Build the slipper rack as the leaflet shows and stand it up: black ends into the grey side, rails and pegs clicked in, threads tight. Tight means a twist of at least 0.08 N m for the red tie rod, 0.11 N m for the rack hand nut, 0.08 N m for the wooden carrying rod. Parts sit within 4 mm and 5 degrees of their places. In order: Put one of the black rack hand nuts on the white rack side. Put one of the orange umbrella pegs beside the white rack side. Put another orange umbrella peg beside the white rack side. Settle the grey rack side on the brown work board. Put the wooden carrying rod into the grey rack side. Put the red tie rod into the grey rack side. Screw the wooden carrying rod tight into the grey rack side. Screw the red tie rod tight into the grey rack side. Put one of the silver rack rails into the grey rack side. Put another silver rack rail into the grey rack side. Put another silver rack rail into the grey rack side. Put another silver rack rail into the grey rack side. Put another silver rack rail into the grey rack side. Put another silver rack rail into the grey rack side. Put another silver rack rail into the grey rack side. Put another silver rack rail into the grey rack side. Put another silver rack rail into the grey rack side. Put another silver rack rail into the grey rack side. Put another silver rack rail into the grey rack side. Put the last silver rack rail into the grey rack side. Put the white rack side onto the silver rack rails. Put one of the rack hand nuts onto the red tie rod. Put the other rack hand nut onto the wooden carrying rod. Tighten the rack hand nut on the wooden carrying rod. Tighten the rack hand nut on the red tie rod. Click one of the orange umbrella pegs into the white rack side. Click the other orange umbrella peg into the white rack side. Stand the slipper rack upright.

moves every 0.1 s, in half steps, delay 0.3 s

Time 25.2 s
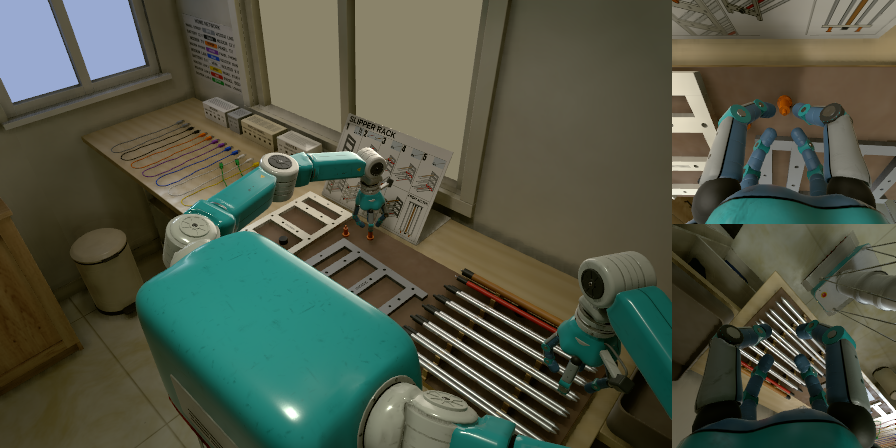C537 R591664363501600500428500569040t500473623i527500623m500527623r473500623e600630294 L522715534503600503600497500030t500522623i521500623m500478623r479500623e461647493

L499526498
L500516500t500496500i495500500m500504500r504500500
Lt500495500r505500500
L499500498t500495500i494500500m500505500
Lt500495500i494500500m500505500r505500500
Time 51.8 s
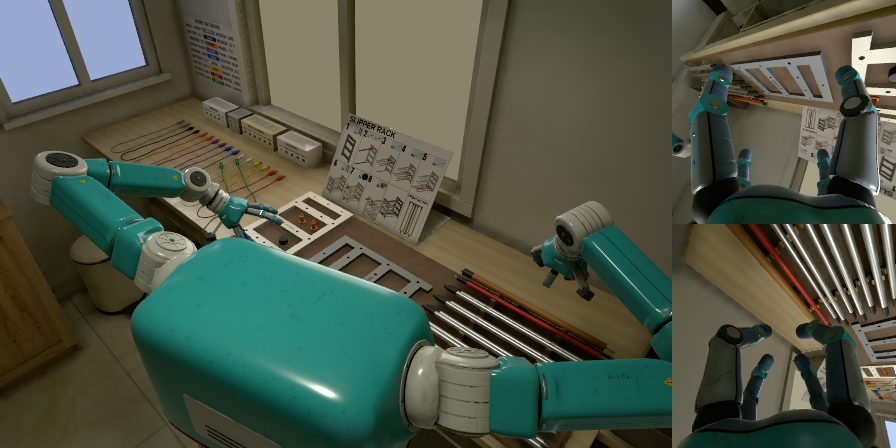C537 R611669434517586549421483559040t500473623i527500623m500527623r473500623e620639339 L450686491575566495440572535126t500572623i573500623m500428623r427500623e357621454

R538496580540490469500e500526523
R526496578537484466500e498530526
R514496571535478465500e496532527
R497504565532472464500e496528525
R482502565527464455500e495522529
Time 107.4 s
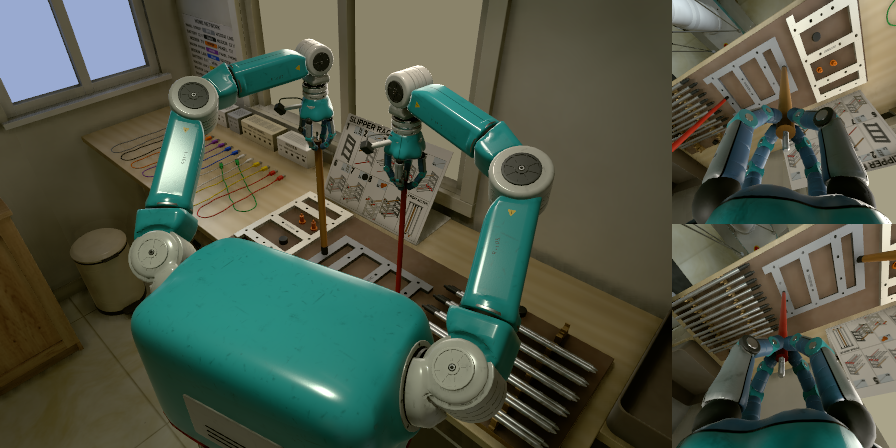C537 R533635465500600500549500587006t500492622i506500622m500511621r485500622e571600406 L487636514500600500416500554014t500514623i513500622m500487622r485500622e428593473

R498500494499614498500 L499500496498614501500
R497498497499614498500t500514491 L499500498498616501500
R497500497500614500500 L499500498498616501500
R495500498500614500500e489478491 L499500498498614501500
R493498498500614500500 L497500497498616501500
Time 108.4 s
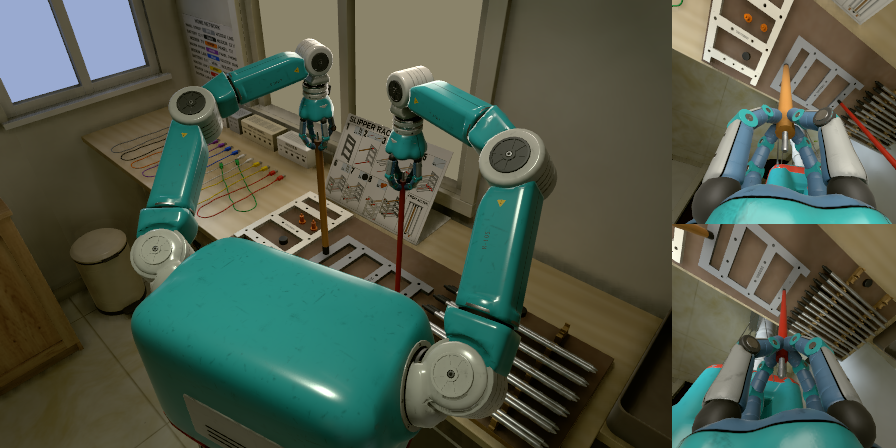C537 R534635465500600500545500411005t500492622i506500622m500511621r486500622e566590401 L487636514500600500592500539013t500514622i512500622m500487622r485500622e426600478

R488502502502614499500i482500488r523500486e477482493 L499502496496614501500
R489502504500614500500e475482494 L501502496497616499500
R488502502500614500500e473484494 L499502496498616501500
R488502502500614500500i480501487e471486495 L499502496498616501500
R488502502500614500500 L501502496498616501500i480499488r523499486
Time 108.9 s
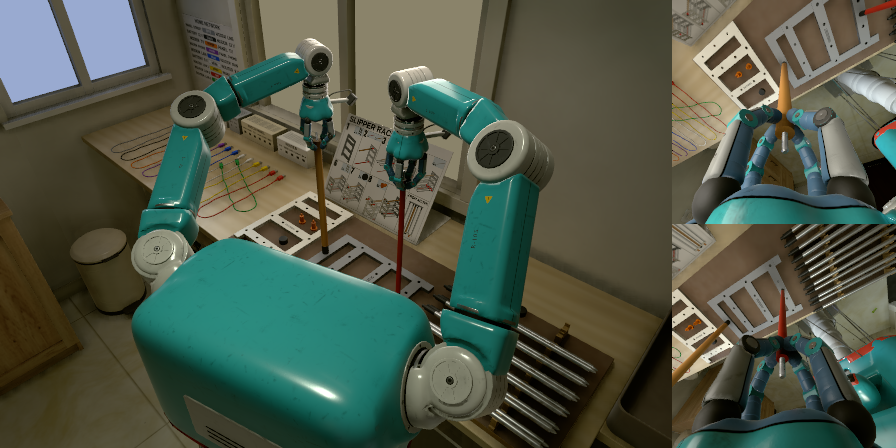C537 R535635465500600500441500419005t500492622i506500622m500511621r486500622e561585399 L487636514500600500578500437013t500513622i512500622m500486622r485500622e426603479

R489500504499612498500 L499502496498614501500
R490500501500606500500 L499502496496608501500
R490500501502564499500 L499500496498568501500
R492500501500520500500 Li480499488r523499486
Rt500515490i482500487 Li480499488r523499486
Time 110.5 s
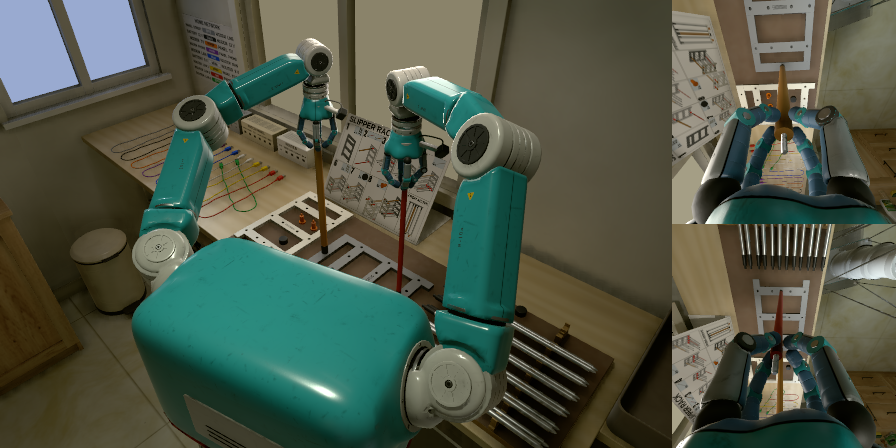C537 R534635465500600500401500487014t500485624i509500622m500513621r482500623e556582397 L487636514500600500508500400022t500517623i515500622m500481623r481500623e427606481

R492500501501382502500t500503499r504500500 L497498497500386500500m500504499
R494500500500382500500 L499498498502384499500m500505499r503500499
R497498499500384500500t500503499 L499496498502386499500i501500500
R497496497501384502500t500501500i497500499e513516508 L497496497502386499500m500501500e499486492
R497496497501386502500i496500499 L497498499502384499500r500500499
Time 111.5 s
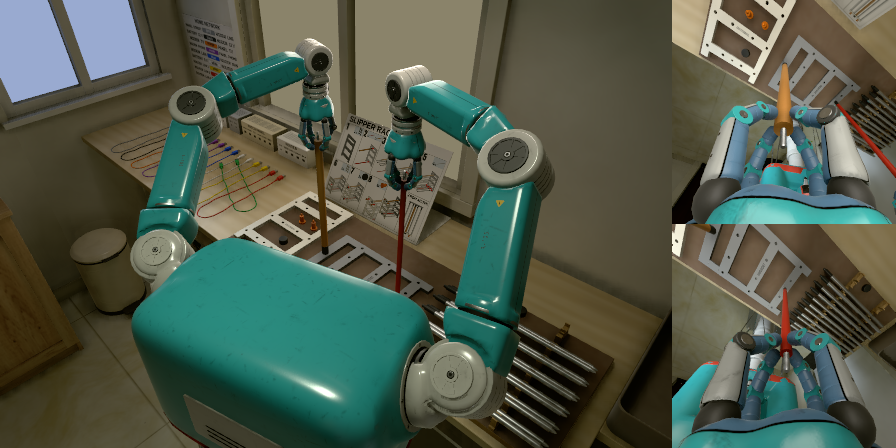C537 R533635465500600500567500426012t500487622i514500624m500513621r485500623e567592402 L487636514500600500578500563022t500518623i518500623m500483622r482500622e426599477

R497496497501386502500 L499496498502386499500
R499498496501386502500m500497498e506512506 L499496498503386501500
R499498498500386500500i498500499m500496498r500500499 L499498498502388499500
R497496499500386500500 L497498499502386499500t500501500i501500500
R497498497501386502500i499500500 L497496497500386500500t500501501
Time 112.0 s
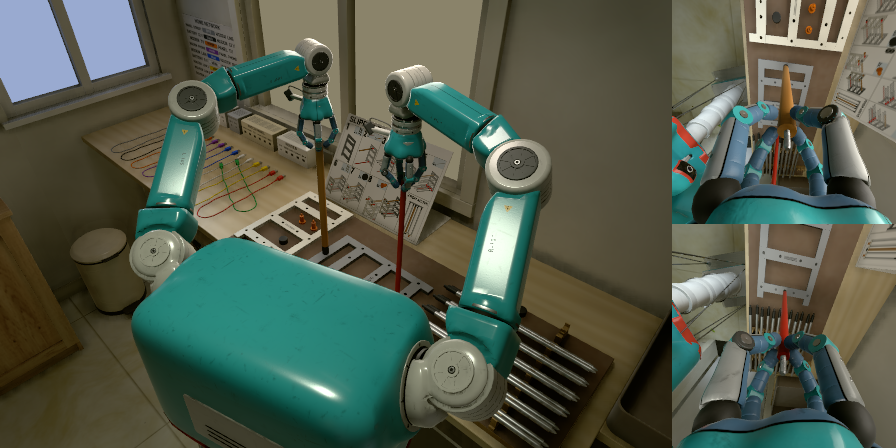C537 R533635465500600500597500526014t500486622i509500621m500514622r485500623e570597405 L487636514500600500480500598023t500518622i518500623m500482622r481500622e427595475

R499498498501386502500 L499496496500386500500m500499500
R501498497501394502500t500502501i504500502m500504502r499500500 L499496498502394499500t500499501i497500501m500502501r503500501
R499498498500434500500t500503501i504500502m500506503r499500501 L499498498502434499500t500497501m500503501
R499498498502476499500t500504498i495500497m500497499r507500497 L499498498500476500500t500496501i496500501r504500501
Rt500509494i485500491m500486493r516500492 Lt500495500i494500500m500505500r501500500
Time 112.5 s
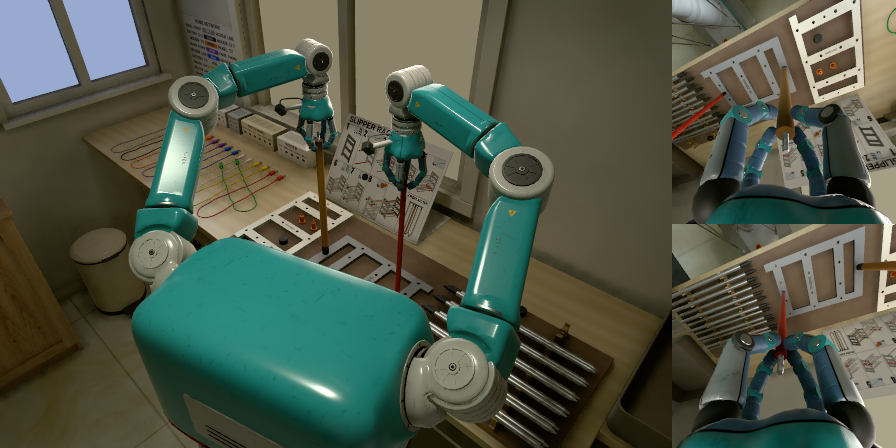C537 R533635465500600500522500597011t500486622i509500621m500511620r484500622e571602407 L487636514500600500404500529024t500519622i519500623m500482622r481500622e428592473

Rt500514490i478500485m500478486r523500486 Lt500495500i494500500m500500499
Rt500508495i488500493m500489494r514500492 Lt500494499i494500499m500500499r500500499
Ri489500494m500492495 Lt500498499i497500499m500503499r504500499
Lt500493496i489500493m500514494r513500494
Lt500489493i482500489m500521490r521500490
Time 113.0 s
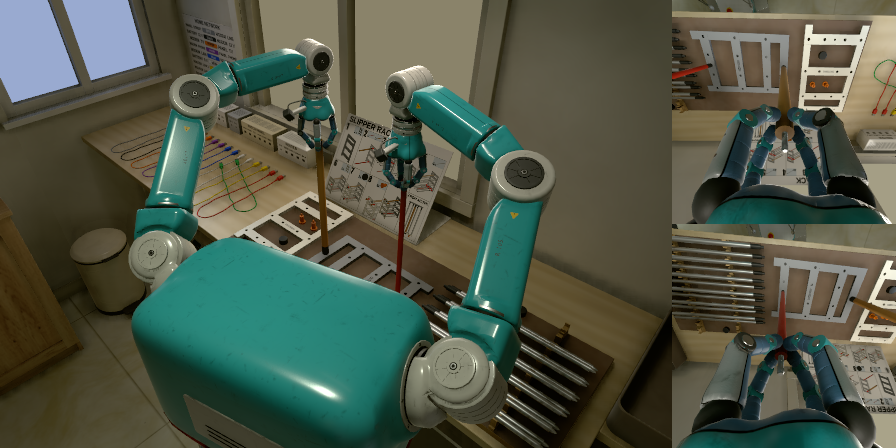C537 R533635465500600500492500600007t500489621i507500620m500509620r486500622e571603408 L487636514500600500400500499017t500514624i513500624m500484624r482500624e428591472

Lr519500490
Lr519500490
R499498498 L499498496t500489494m500519490
R499500498500508500500 L499500496500508500500e501496497
R499500498499548498500 L497500499500548500500i483499490r519499490
R499500498497592499500e494484494 L499500498498592501500t500489493i482499489m500521489r520499489
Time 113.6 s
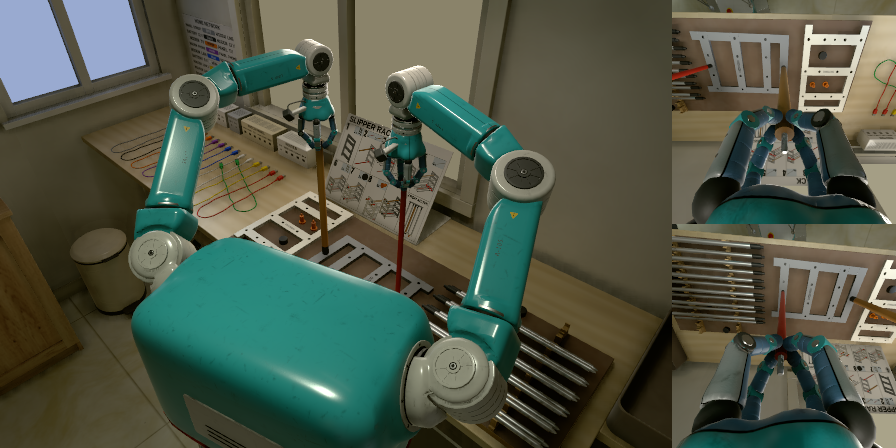C537 R533635465500600500493500600007t500489621i507500620m500509620r486500622e571603408 L487636514500600500400500499014t500512623i511500623m500484623r484500623e428591472

R497500499498610501500i487499492m500489494r515499491 L499500498498610501500t500487492i480499487m500523487r522499487
R499500496500614500500t500509495i485499491m500487493r518499490 L499500498498616501500t500485491i478499485m500525485r524499485
R499500496499614498500t500511494i484499489m499485491r520499488 L501500496500614500500i477499485r525499485
R497500497499616498500i483499489r520499488 L501500496500616500500i477499485r525499485
R497500497499614498500i483499489r520499488e492480490 L501500496498616501500i478499485r524499486
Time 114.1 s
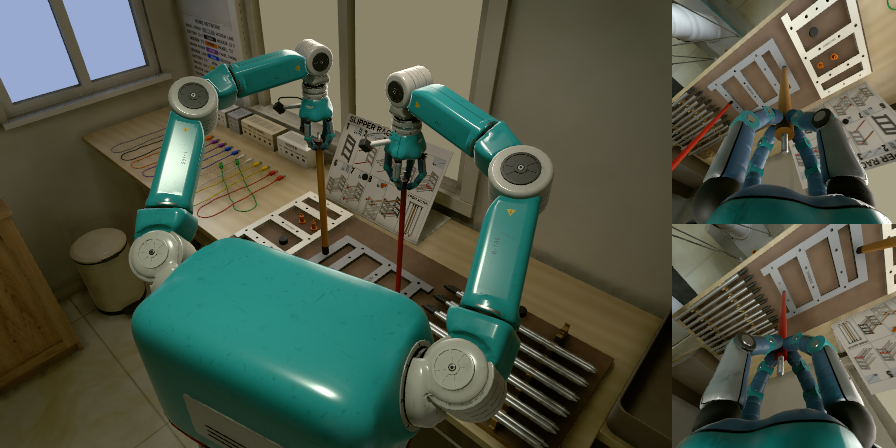C537 R534635466500600500557500582007t500489621i507500620m500510620r486500621e571601406 L487636514500600500422500562013t500512622i511500623m500485623r484500623e427593473

R497500497500612500500i483499489r521499488 L501500496498616501500
R495500498500614500500i483499489r520499488 L502500493498616501500
R495500498499614498500i484498489m499485490r521498488 L502500493498616501500
R495500498499616498500i484498489m499485490r521498487 L502502495498618501500e499510504
R494500500502614499500i484498489m499484490r521498487 L502502495497616499500i477499485m499524485r524499486
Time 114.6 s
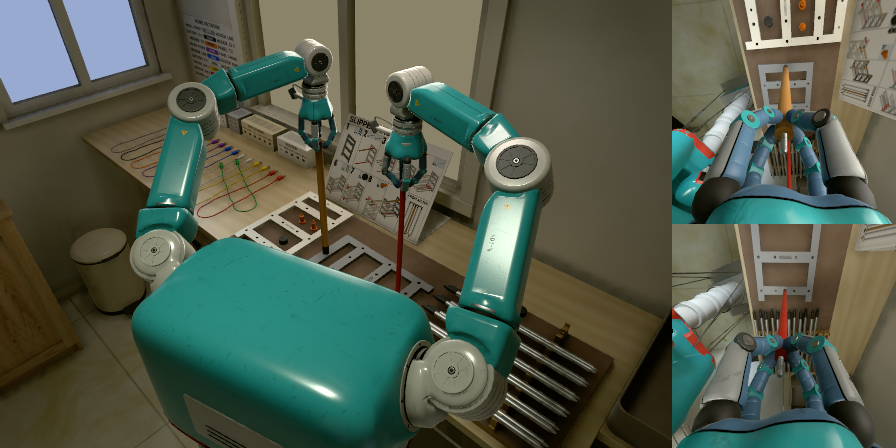C537 R534635465500600500599500488006t500490621i507500620m500509620r486500621e569596404 L487636514500600500518500598013t500512622i511500623m500485623r484500623e426597476

R494500500502612499500i484498489m499484490r521498487e484478491 L500502494498614501500
R492500503500614500500i484498489m499484490r521498487 L500502494498616501500i477499485m499524485r524499486
R492500503500614500500i483498489m499484490r521498487 L500502494496616501500i477499485m499524485r524499486
R492502503500614500500i483498489m499484490r520498488 L501502496496616501500i477499485m499524485r524499486
R490502501499614498500i483498489m499484490r520498488e474478492 L501502496498614501500i477499485m499525485r524498486
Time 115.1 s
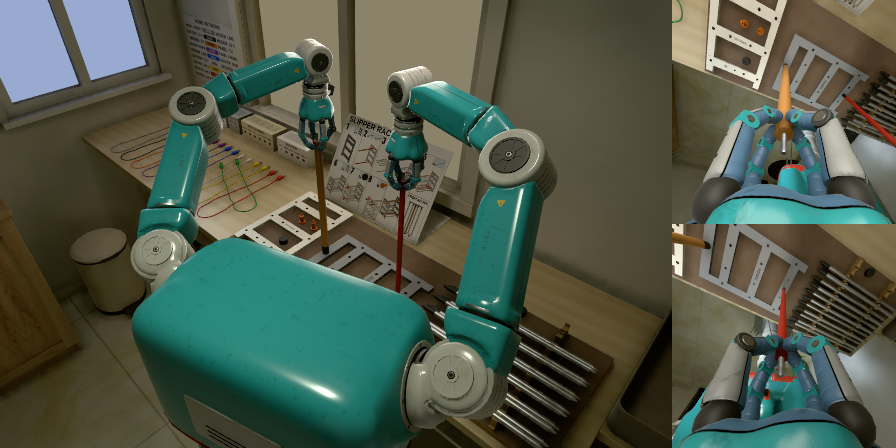C537 R534635465500600500535500406006t500490621i507500620m500510620r486500621e566591402 L487636514500600501596500529013t500512622i511500623m500485623r484500623e426600478

R490500501499614498500t500510494i483498488m499484490r520498488 L499502496497614499500i477498485m499525485r524498486
R490500501501614497500i483498488m499484490r520498488 L496502495497616499500i477498485m499525485r524498486
R492502501502612499500i482498488m499484490r520498488 L499502496498616501500i477498485m499525485r524498485
R492502503500614500500i483498488m499485490r520498488 L499502498498618501500i477498485m499525485r524498485
R492500501500614500500i483498489m499485491r520498488e466484495 L499502496498616501500i478498485m499525485r524498485e501506502
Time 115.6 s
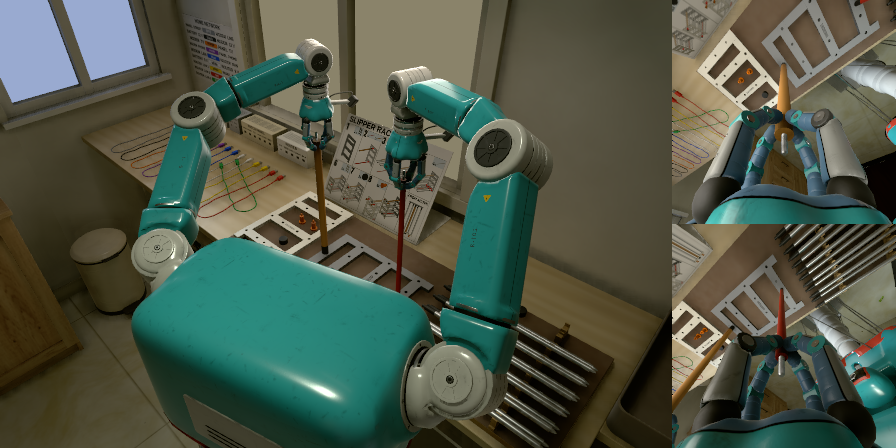C537 R534635465500600500433500426006t500489621i507500620m500509620r487500621e561585399 L487636514500600500571500429013t500511622i511500623m500485623r484500623e426603480

R492500501499614498500i483498489m499485491r520498488e464484493 L497500497498616501500i478498485m499525485r525498485
R493500498499606498500i483498489m499485491r520498488e469488496 L495498498498608501500t500488493i478498485m499527484r524498486
R498500501500566500500i483498489m498486491r520497488 L497500499498566501500t500491495i478498486m499529483r522497487
R502500499500522500500i484497489m498488492r520497488 L500500500498524501500t500493496i478497485m499531482r519497488
R504500501500504500500i485497490m498489493r521497488 Li478496485m499532481r520496488
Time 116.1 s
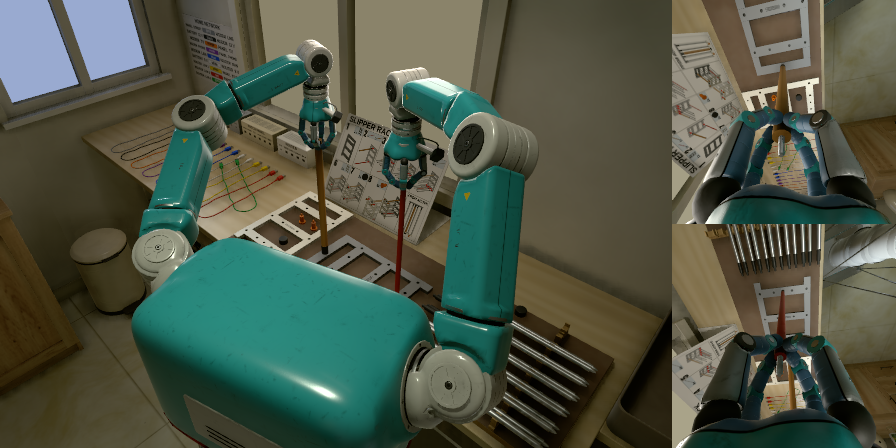C537 R533636465500600500403500524006t500488622i507500620m500508619r486500621e554581397 L487636514500600500470500405014t500507620i510500622m500480625r486500622e426606481

R502500499i485497490m498489493r521497488 Li478496485m499532481r520496488
Rt500510495i488498493m499491495r516498491 Lt500495497i483498490m499525487r515498492
Rt500503498i496499497m499497498r506499497 Lt500498499i494499497m500509497r505499498
Rt500499500i501500500m500501500r499500500 Lt500501500i501500500m500499500r499500500
Rt500498500i502500500m500502500r498500500 Lt500502500i502500500m500498500r498500500
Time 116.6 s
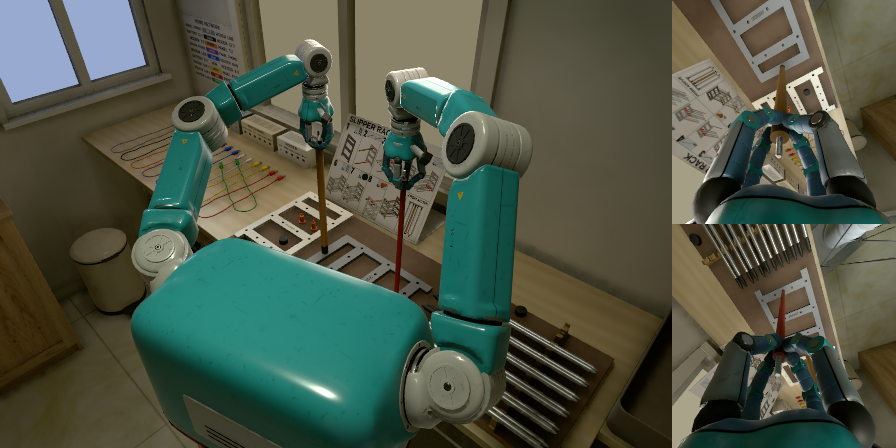C537 R533636465500600500409500542006t500488622i506500620m500507619r486500621e552580396 L487636514500600500452500412014t500507620i510500622m500479625r487500622e426606481

Rt500498500 Lt500504500i503500500m500497500r497500500
Lt500504500i504500500m500497499r496500499
Lt500510502i509500500r493500500
Lt500509502m500501498
Ri499500499m500499499r502500500 Lt500508502i506500501m500503499r497500501
Lm500504499
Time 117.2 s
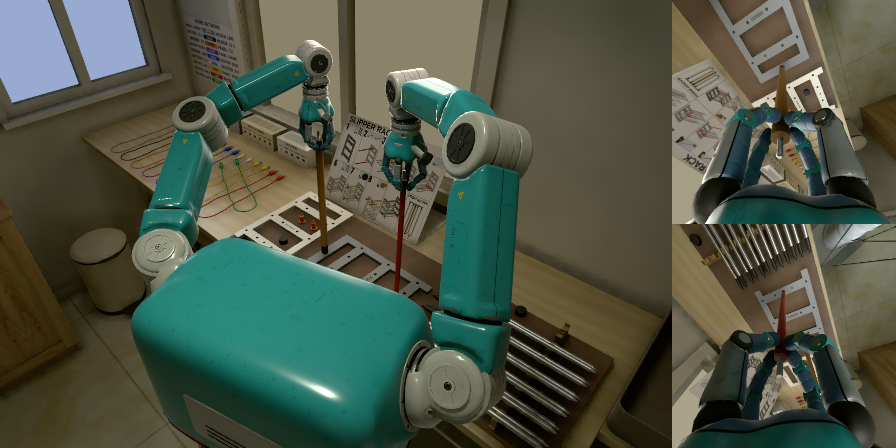C537 R533636465500600500409500542012t500485622i509500621m500510620r484500622e552580396 L487637514500600500452500412022t500511620i514500622m500475625r483500622e426607481

R500494500t500497500i504500499m500503499r498500500 L501494497t500507501i505500501m500499500r496500501
R499484498t500493501i512500501m500510502r494500501 L499484498t500507500i506500500m500496499r495500500
R499470498t500493501i515500502m500513503r493500501 L499470498t500506500m500496500r495500500e508480491
R499452498i513500502 L499452498t500503500e513468483
R497442497i506500502m500506502 L499442498e521468480
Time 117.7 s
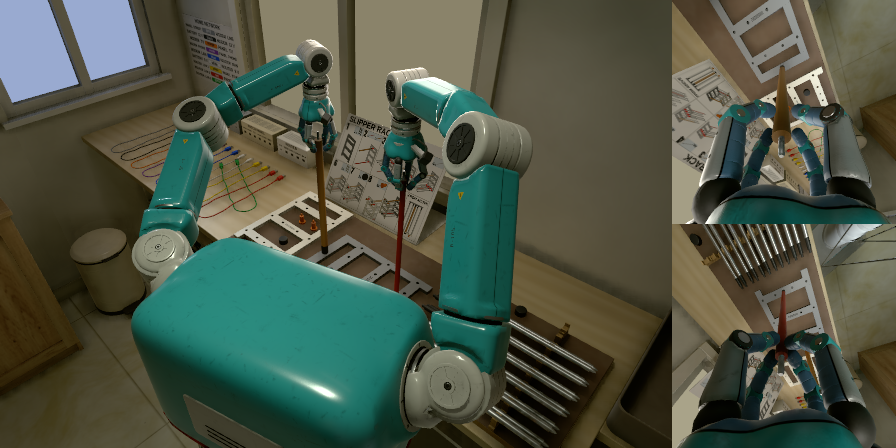C537 R533635465500600500409500542014t500484622i511500620m500512619r484500622e552580396 L487636514500600499452499412032t500522623i522500623m500477623r478500623e427607481

R497450497t500499500 L499448498
R499464498t500499500r499500500 L499462498
R500480500 L497480499
hold
L499496498
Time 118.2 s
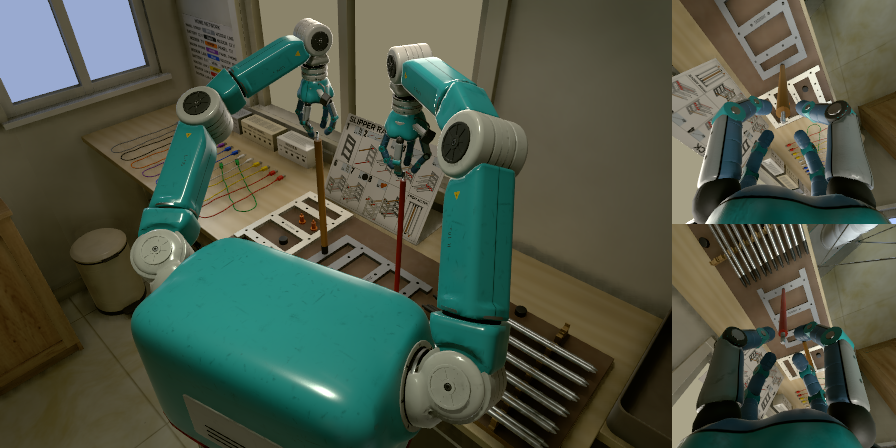C537 R533624465500600500409500542032t500478623i524500623m500523623r478500623e550579396 L487624514500600499452500412039t500527623i527500623m500474623r474500623e431600477

hold
Rr499500501
Rt500493503i511500503m500507503r489500503
Rt500478505i535500504m500523505r466500504
Rt500462503i558500495m500539503r444500496
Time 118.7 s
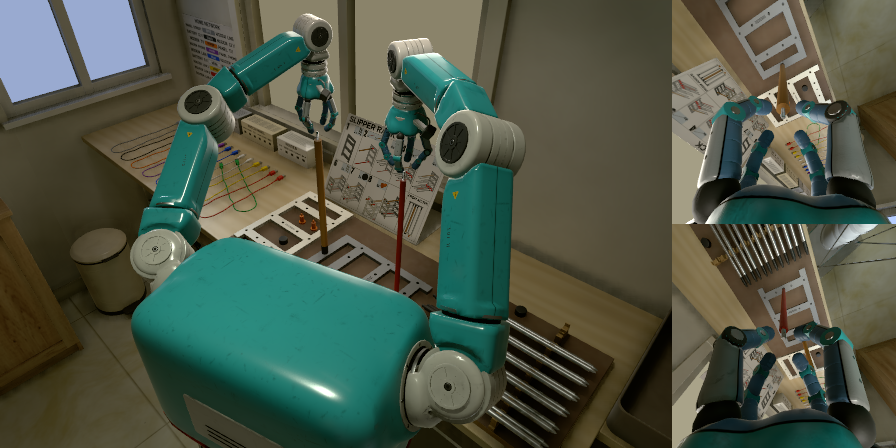C537 R533622465500600500409500542033t500477623i524500623m500523623r477500623e549579396 L487623514500600500452500412039t500527623i527500623m500474623r474500623e432599476

Rt500461498i560500485m500543498r439500485
Rt500469495i538500486r455500482
Ri518500490
Ri511500492
Ri508500493r495500496
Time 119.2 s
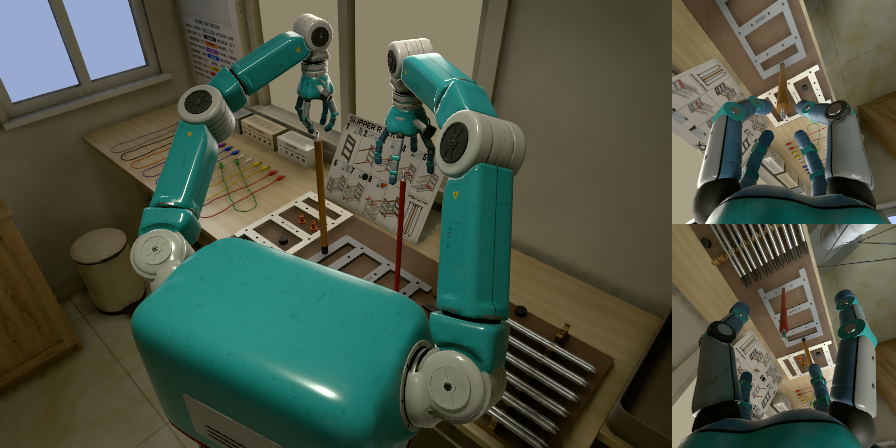C537 R533622465500600500409500542109t500439626i580500620m500561627r421500621e549579396 L487623514500600500452500412039t500527623i527500623m500474623r474500623e432599476

R501498496500496500500t500505500m500497499 L497498499500496500500t500505500i505500500m500495500r495500500
R509510490497478503500t500513500m500489499 L498504501495480498500t500513500i513500500m500487500r487500500e499498498
R520526485495454504500 L499512503488460496500t500521500i521500500m500479500r479500500
R536542481494432506500t500511500m500489500 L498516505480442496500t500525500i526500500m500474500r474500500
R546552480492416509500t500507500m500488500 L496520506475428496500t500524500i528500500m500471499r471500500
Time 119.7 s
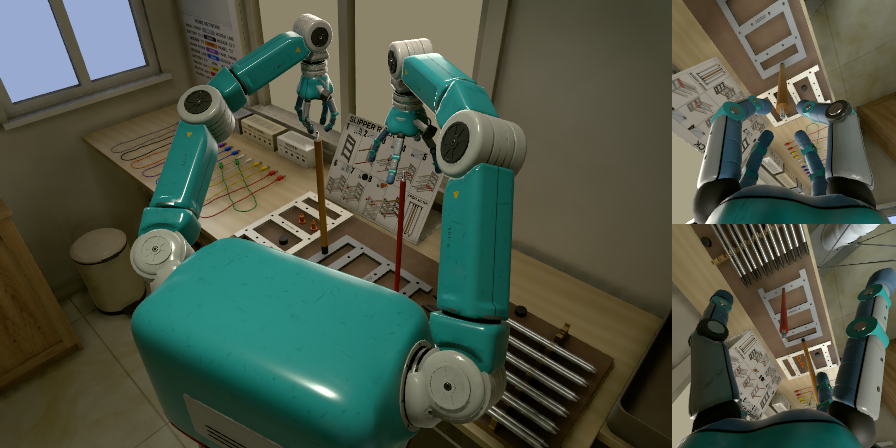C537 R534623465500600500408500539126t500430623i594500611m500570624r404500609e550579396 L487623514500600499455499411043t500529623i528500623m500472623r472500623e432599476

R559562482493406511500t500505500m500488500 L494522508472420497500t500525500i527500500m500472499r473500500
R568564483495404510500t500505500m500488500 L492522509472420497500i520500499m500479499r480500499
R576568487497402510500t500505500m500488500e568538500 L494522508470420500500t500510500i512500499
R579570490499400509500t500507500m500488500e565542499 L492520509466420501500t500505500m500496500
R575570491501400510500t500508500m500488500e564548497 L493522511465420503500r498500500
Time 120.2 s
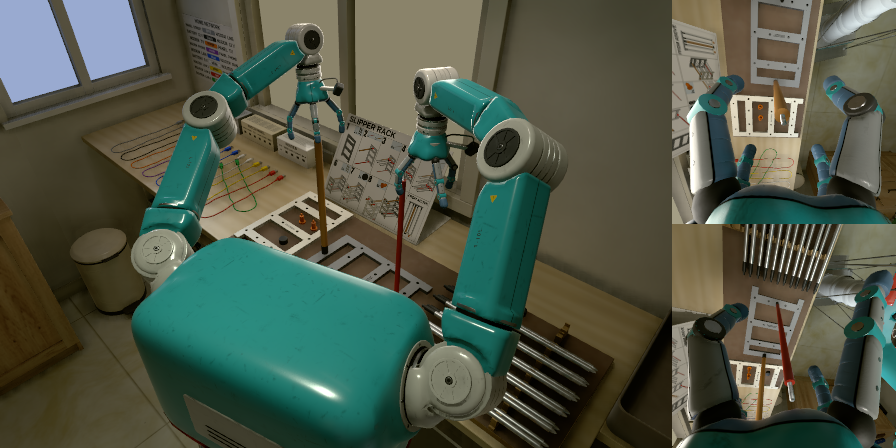C537 R546637460496600491406493467093t500445624i593500612m500552623r404500608e565583396 L486629516511597480515478404116t500565624i565500624m500435624r435500624e433603478

R573570492503402509500t500508500m500488500e560550496 L491524511463420504500
R564570491503402509500t500508500m500488500e554548492 L488524508462422507500e461518509
R555570488503400509500t500508500m500488500e550548491 L483526506460422507500
R548568486503400509500t500512500m500488500e545546489 L479532501457424510500
R542568486503400509500t500512500m500494500e540544488 L475536496453426512500
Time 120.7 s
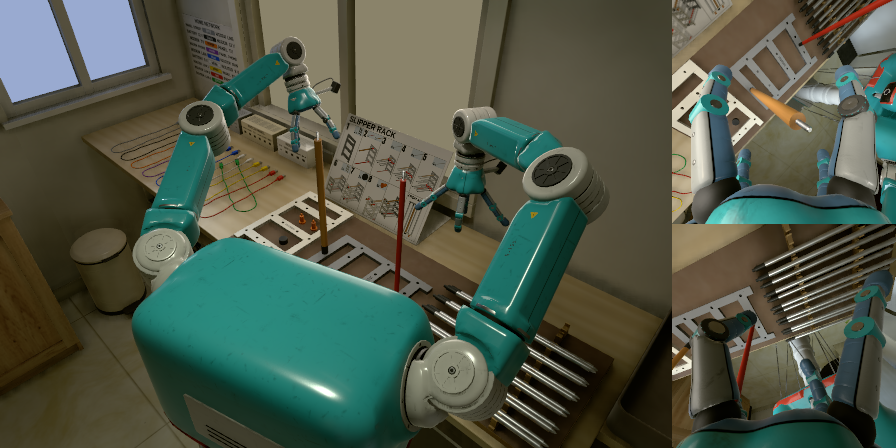C537 R568657459497599488473488405067t500455624i593500612m500535623r404500609e583596395 L485636519531588463575454452126t500573623i573500623m500427623r427500623e428610482

R537568483503400509500t500513500m500494500 L468540492452426514500
R536568481505400509500t500513500m500496500 L461544484449426517500
R533566480504402507500t500504499i503500497m500492498 L458548476447428518500
R531566479504400507500t500512495i501500499m500480491r502500502 L454550471447426518500
R529568480504400507500t500504498i504500497m500495498r501500500 L454552465446428521500
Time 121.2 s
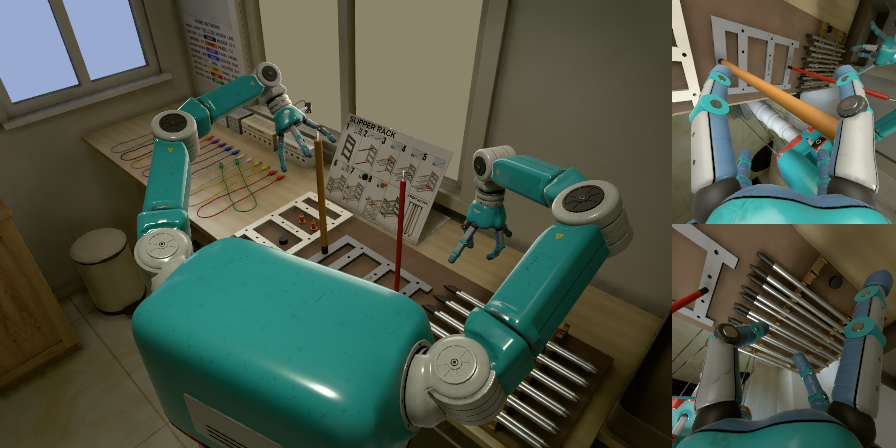C537 R580677455500599490563492423038t500471624i593500612m500523623r404500609e595609393 L479646518551574457586461534126t500573623i573500623m500427623r427500623e410615484

R528568478506400506500t500512496i502500498m500488494r502500502e527538480 L454554459444428523500
R528566478506400506500t500498502i504500496m500510504r499500499 L457554455444428523500
R528566476506402506500r497500497 L457554453446428522500
R524560477506412504500t500495503i502500498r497500497 L456554452445430523500
R519550481505426502500i504500496 L457554449444430523500
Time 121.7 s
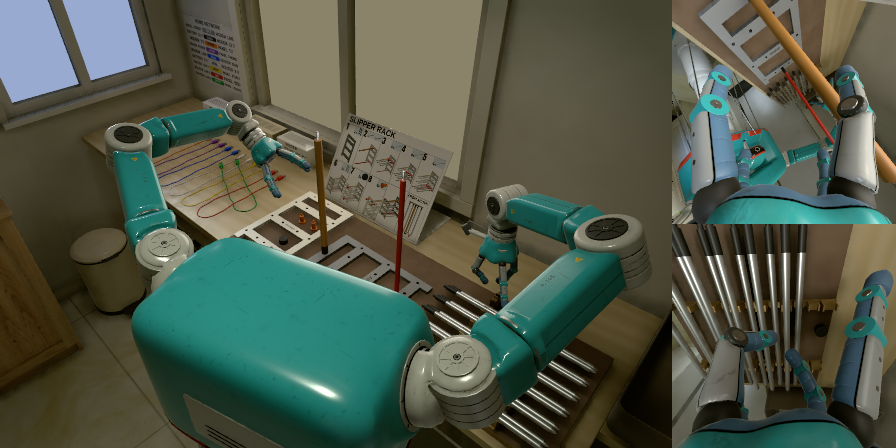C537 R589697450501600495600499507013t500484620i593500612m500510619r407500611e604621387 L467661510567564462542509590126t500573623i573500623m500427623r427500623e385618477

R513532487505448502500r498500498 L459556447445428523500
R508518491503468501500 L459554447445430523500
R502506495500484500500 L464548451450438519500
R501500497r498500498 L469540460459446516500
L478528472472462512500
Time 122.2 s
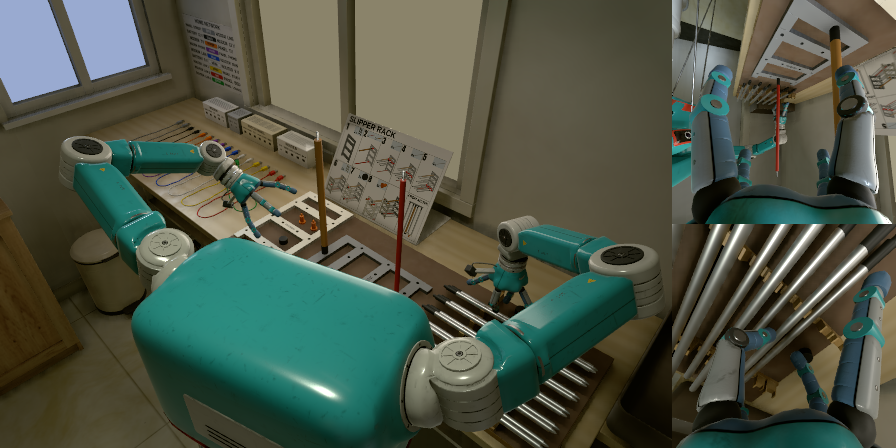C537 R594711446500600500574500568027t500479623i592500612m500520623r406500611e610630381 L456677497575563478474559577126t500573623i573500623m500427623r427500623e367619464

L488514483483480506500
L496504493492492503500
Rr498500498 L499500496
L499498498500500500500
hold
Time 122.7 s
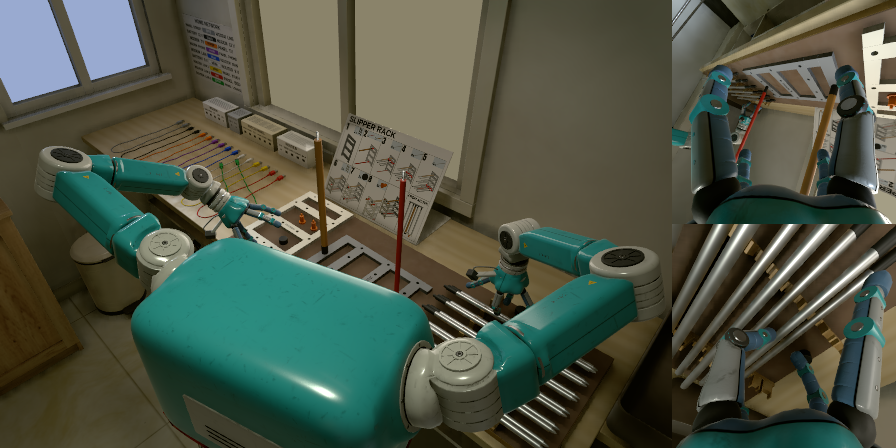C537 R595711446500600500571500571027t500479623i592500612m500520623r407500611e610631381 L450686489575565487445572542126t500573623i573500623m500427623r427500623e359619455

Rr498500498
Rr496500496
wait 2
R497508499
R496518499
R496528499500502500500
R497534499
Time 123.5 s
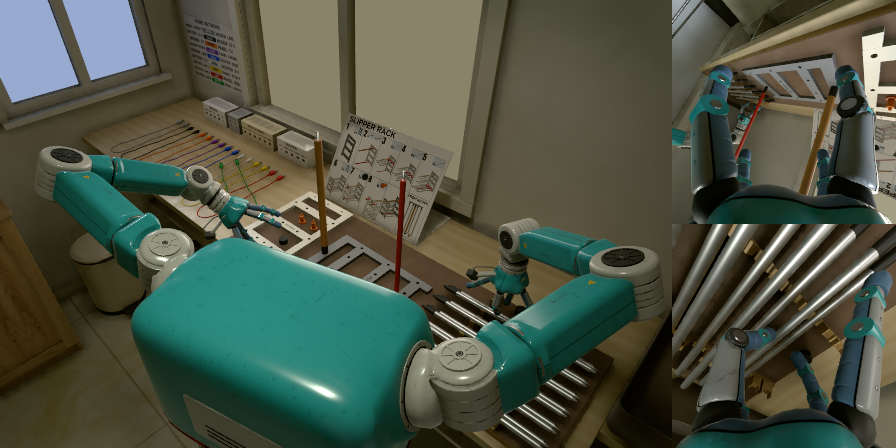C537 R595711446500600500571500571027t500479623i592500612m500520623r408500612e610631381 L450686489575565487444572541126t500573623i573500623m500427623r427500623e359619455

R497530499e496512508
R499520498t500504500m500497501
R499508498t500505500m500496501
Rt500505500
R499504498t500505500m500494500
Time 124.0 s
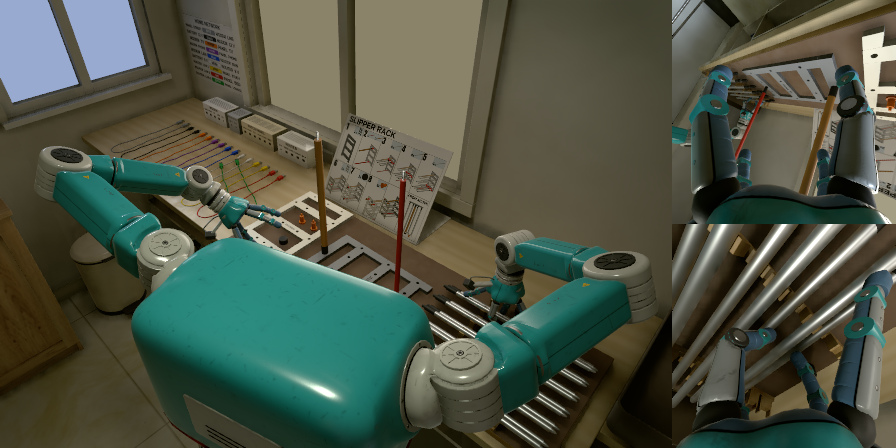C537 R594719446500600500571500570027t500479623i593500611m500520623r407500612e609635383 L450686489575565487444572541126t500573623i573500623m500427623r427500623e359619455

Rt500505500m500494499
Rt500505500m500494499
Rt500505500m500494500
Rt500500499m500495500
Rt500506497m500493496
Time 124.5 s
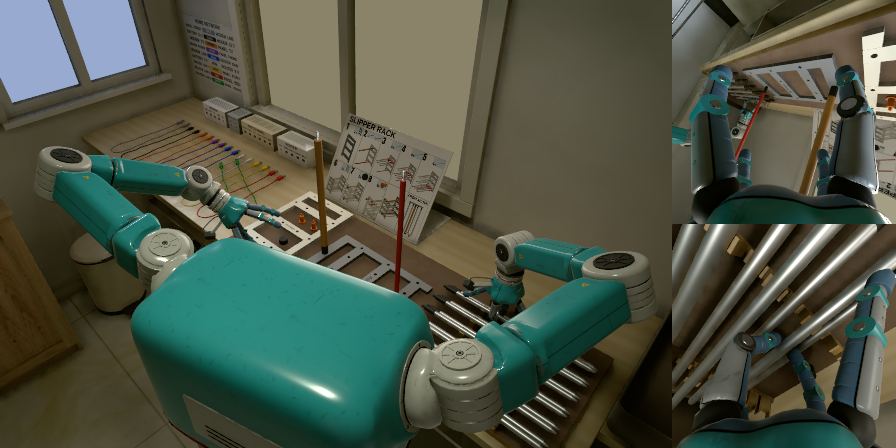C537 R594720446500600500571500570013t500487623i594500611m500513623r406500611e609635383 L450686489575565487444572541126t500573623i573500623m500427623r427500623e359619455

Rt500516490i501500500m500478485r499500500
Rt500525482i498500502m500468471r502500502
Rt500527480i495500504m500465468r505500504
hold
R499492498r506500505
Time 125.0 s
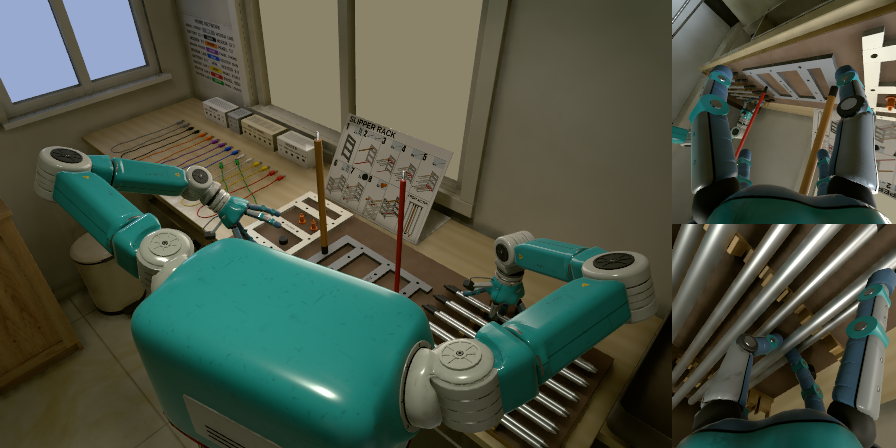C537 R594720446500600500571500570007t500489623i594500610m500510623r406500610e609635383 L450686489575565487444572541126t500573623i573500623m500427623r427500623e359619455

R499482498
R499470498
R499464498r507500505
R500466500
R500474500
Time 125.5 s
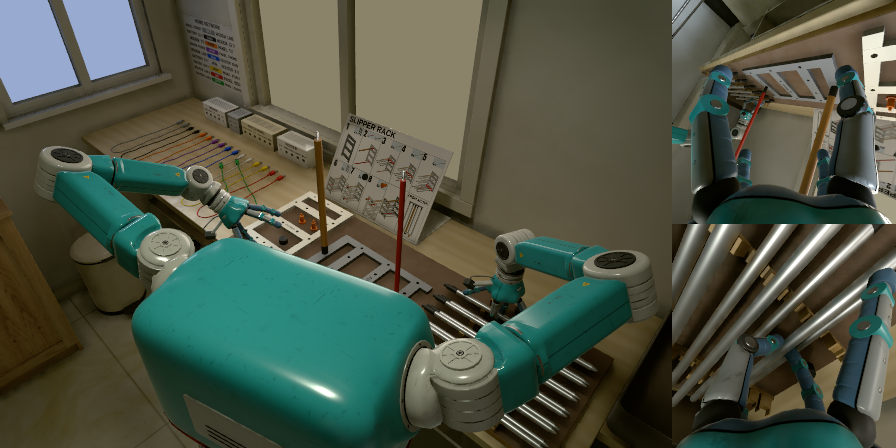C537 R594718446500600500571500570006t500490622i594500610m500510622r406500611e609634383 L450686489575565487444572541126t500573623i573500623m500427623r427500623e359619455

R499484498r505500504
hold
hold
hold
R489488506492514509500
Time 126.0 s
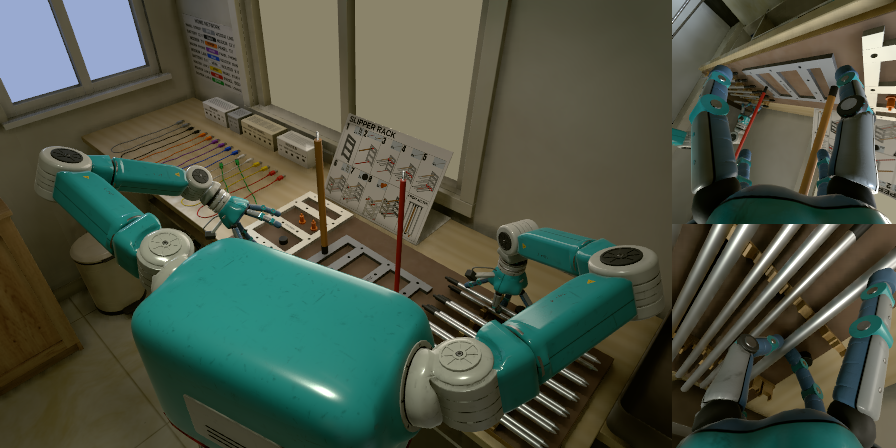C537 R594712446500600500571500570006t500490622i594500610m500510622r406500611e610631382 L450686489575565487444572541126t500573623i573500623m500427623r427500623e359619455

R476478510485528518500
R467468515477538525500
R462464517472546531500
R458460521469552534500
R457460521469552534500
R457460523468552536500
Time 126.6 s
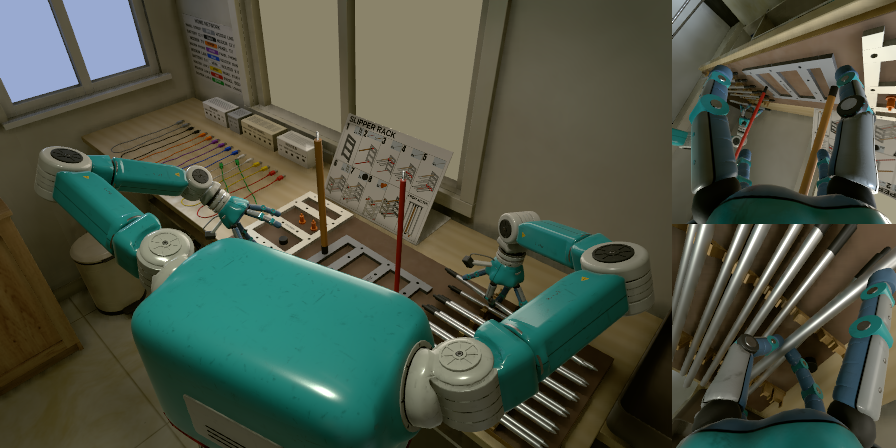C537 R590708448487599490582516555006t500490622i594500610m500510622r406500611e608632386 L450686489575565487444572541126t500573623i573500623m500427623r427500623e359619455

R460462524468550536500
R460460526468550536500
R460462526466550537500
R462464530466546537500
R463464534465546539500
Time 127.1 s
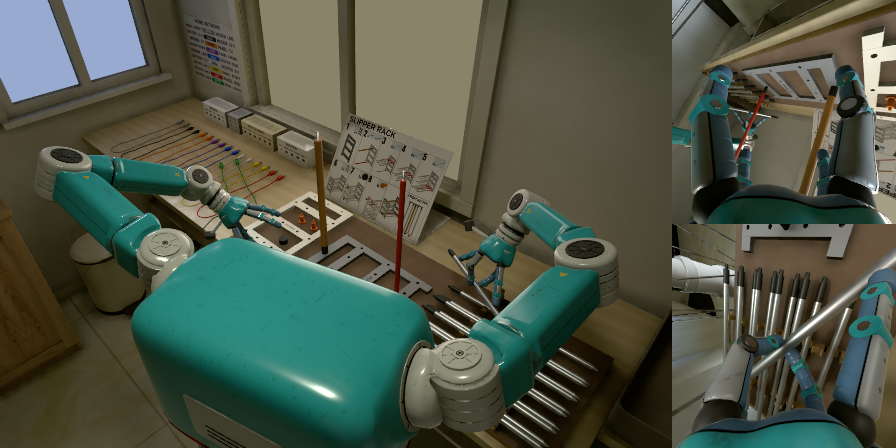C537 R577697454448583479584554502006t500490622i594500610m500510622r406500611e601638395 L450686489575565487444572541126t500573623i573500623m500427623r427500623e359619455

R464464538465544539500
R465466539465542539500
R462466545463542540500
R460468550461540541500e479526512
R455470555459538541500
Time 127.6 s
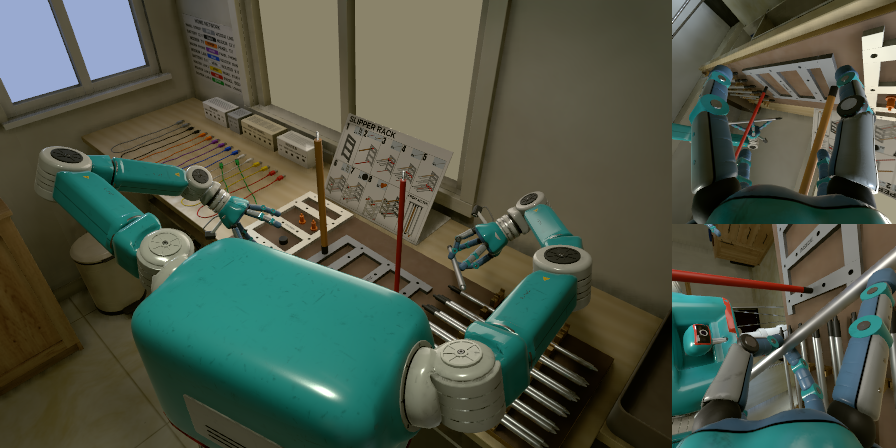C537 R566686463415551487550570449006t500490622i594500610m500510622r406500611e595647401 L450686489575565487444572541126t500573623i573500623m500427623r427500623e359619455

R450472564459538541500
R439478569460538539500
R427482571459536535500
R412490570464532529500
R401496568470530523500
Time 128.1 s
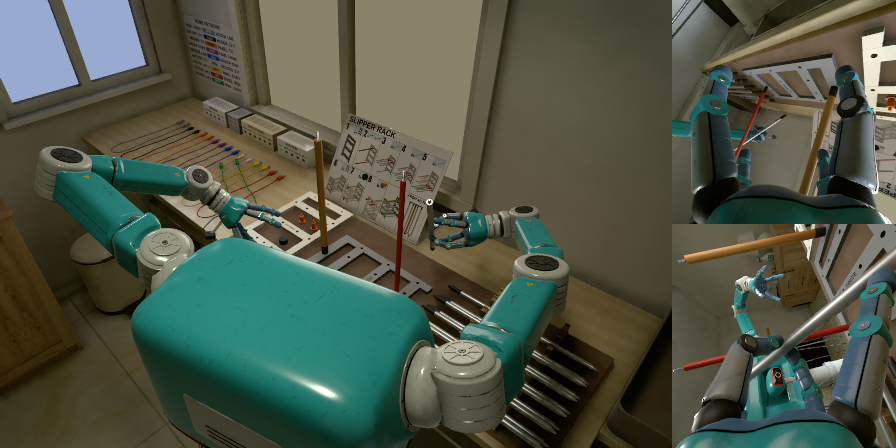C537 R554677479401513510498553415006t500490622i594500610m500510622r406500611e589655405 L450686489575565487444572541126t500573623i573500623m500427623r427500623e359619455

R392504562472528518500e471512514
R387508553475526513500
R389510546479524505500
R393512539482524502500
R412512528485520501500
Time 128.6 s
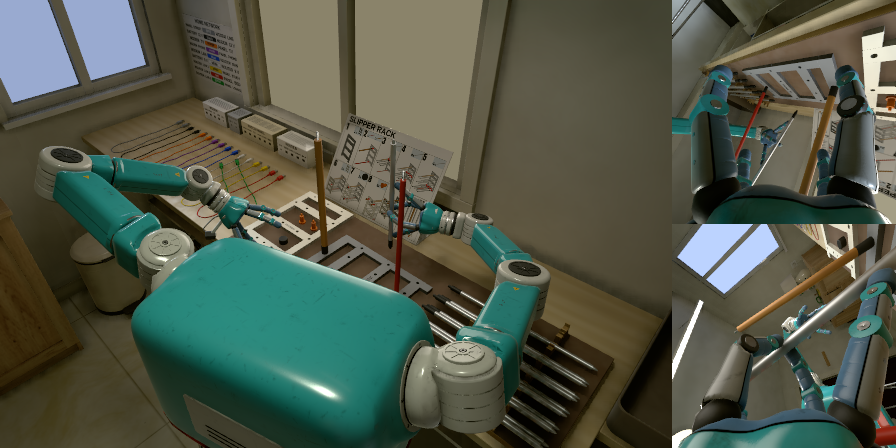C537 R530676499408495538462517409006t500490622i594500610m500510622r406500611e582661408 L450686489575565487444572541126t500573623i573500623m500427623r427500623e359619455

R436516518490514501500
R465514510496508499500
R486512503
R497506499
R497502497
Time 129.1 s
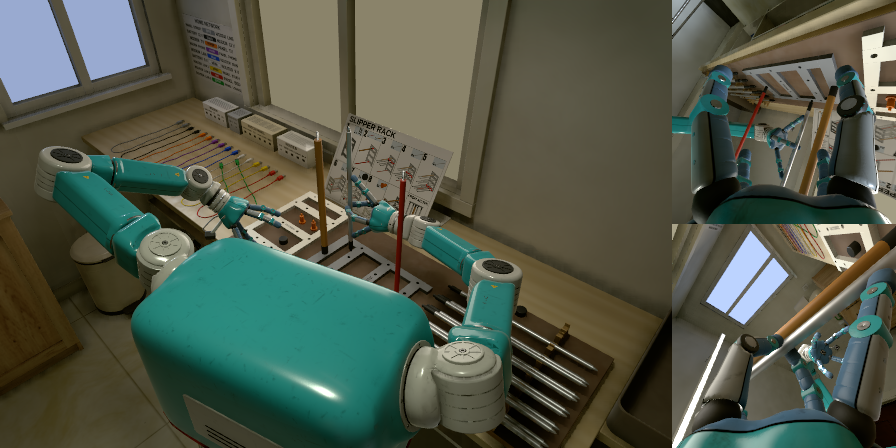C537 R505680509417499555445500417006t500490622i594500610m500510622r406500611e572664413 L450686489575565487444572541126t500573623i573500623m500427623r427500623e359619455

hold
R499498498
hold
hold
hold
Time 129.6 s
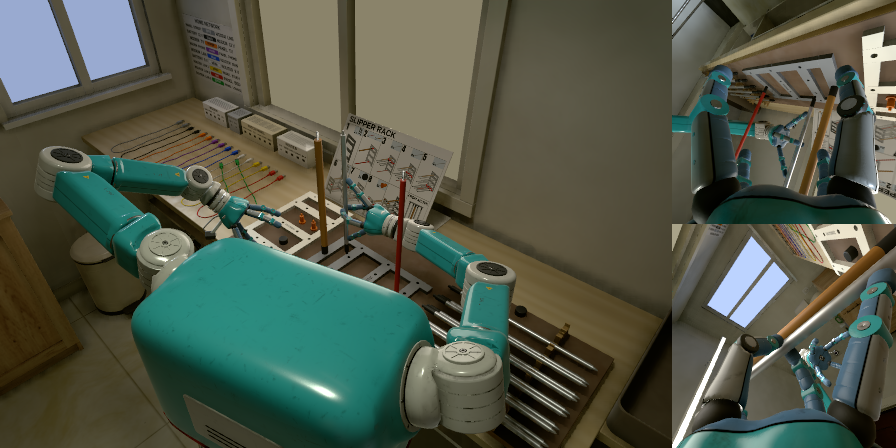C537 R503682509417500556444500417006t500490622i594500610m500510622r406500611e570665413 L450686489575565487444572541126t500573623i573500623m500427623r427500623e359619455

R504506499
R508512499
R506510500
R502506499
R499506498
R499508498
R499508498
